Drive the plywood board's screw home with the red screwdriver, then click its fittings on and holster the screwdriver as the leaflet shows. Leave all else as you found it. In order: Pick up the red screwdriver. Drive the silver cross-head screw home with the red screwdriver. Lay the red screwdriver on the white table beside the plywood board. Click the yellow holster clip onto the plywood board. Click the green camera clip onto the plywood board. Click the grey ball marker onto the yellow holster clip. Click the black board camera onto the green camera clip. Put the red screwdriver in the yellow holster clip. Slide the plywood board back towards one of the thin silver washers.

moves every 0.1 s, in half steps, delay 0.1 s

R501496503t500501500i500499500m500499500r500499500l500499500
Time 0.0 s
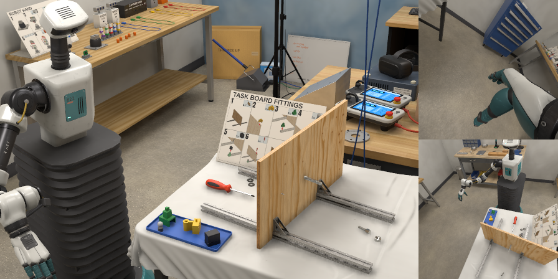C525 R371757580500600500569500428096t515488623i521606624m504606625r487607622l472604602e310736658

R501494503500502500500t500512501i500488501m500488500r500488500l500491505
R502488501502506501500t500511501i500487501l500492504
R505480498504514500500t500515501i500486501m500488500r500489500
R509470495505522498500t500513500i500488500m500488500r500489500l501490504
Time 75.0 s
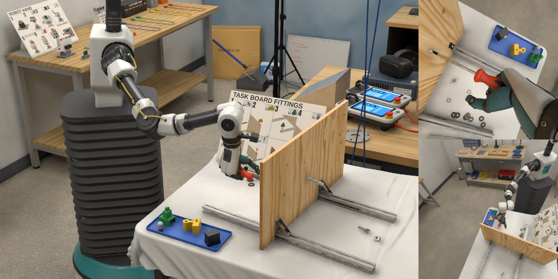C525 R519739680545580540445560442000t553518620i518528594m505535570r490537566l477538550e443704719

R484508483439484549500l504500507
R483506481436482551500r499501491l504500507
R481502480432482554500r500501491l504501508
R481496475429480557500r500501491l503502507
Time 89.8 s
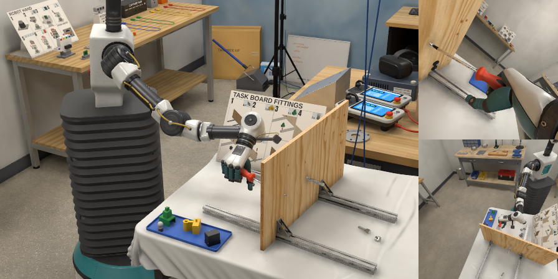C525 R511743671488598482450478416000t553518620i518527590m506534567r490534562l476537553e460714740

R508498511528510482500
R508496511528510482500
R509496509527508484500
R509494509527508484500r501503496
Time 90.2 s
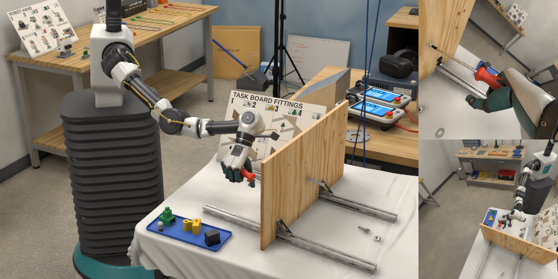C525 R513744674500600498443498418000t553518620i518527590m506534568r490534562l476537553e459711737

R509494509528508482500
R509494509531510481500
R507494508530510483500r501503495
R509492509530510483500
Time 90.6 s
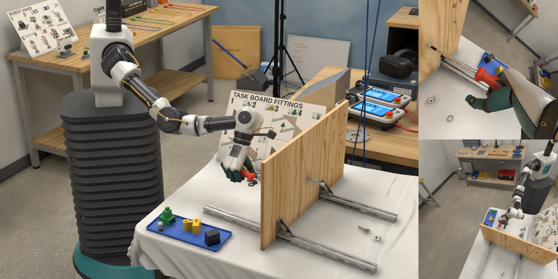C525 R515743676512598514439518423000t553518620i518527590m505535568r490535562l476537553e458708733

R507492508528510482500
R507492508529510481500
R506492507529508481500
R506490507529508481500r499503496
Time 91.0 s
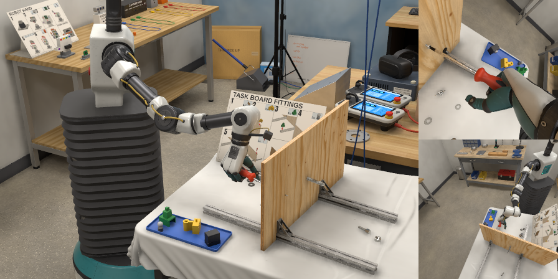C525 R517742678524593526438535430000t553518620i518527590m505535568r491535563l476537553e456706729

R506490507531510481500r499503495
R506490507531510481500
R506488505529510481500r500502494
R506488505529510481500i500500499r501502493
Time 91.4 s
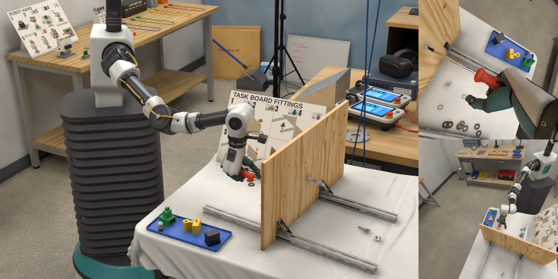C525 R519741680538583541440556443000t553518620i518526590m505535568r490535563l476537553e452703724

R506486505529510481500r502502492
R505488504529508481500
R505488504529508481500
R504486502529510481500
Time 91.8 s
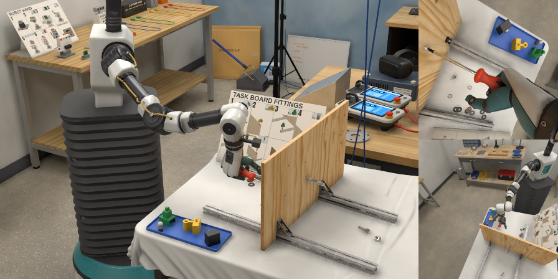C525 R521738682551569551446572457000t553518620i518526589m505534568r490534562l476537553e447700719

R504486502529510481500
R504488502529510481500
R504488502529510481500
R502486501529510481500
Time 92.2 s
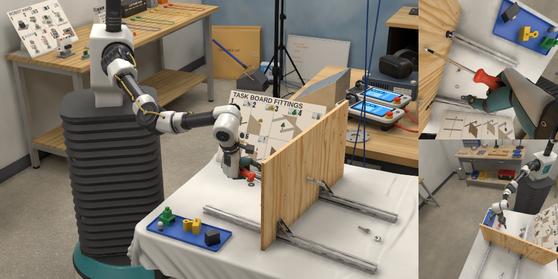C525 R523736682561555557452583470000t553518620i518526589m505534568r490534562l476537552e442698715

R500486500529508481500
R500488500529508481500
R500488500529510481500
R501488498529510481500
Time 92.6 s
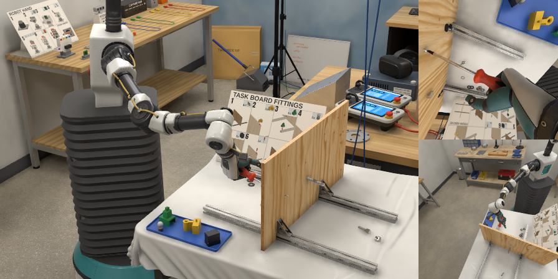C525 R524733683571535561464593490000t553518620i518526589m505534568r490534561l476537552e438695712

R501486498529510481500
R501486498529510481500
R499488497527510480500r500504498
R498488499521508479500
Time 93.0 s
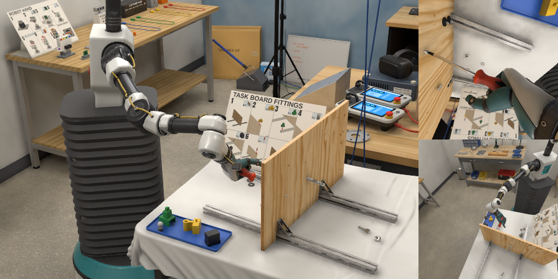C525 R525730682577518561474596505000t553518620i518526589m505534569r490534561l476537552e435694710

R498488499514506480500r500504498
R497490501507502486500r501503496
Rr502503495
Rr502502493
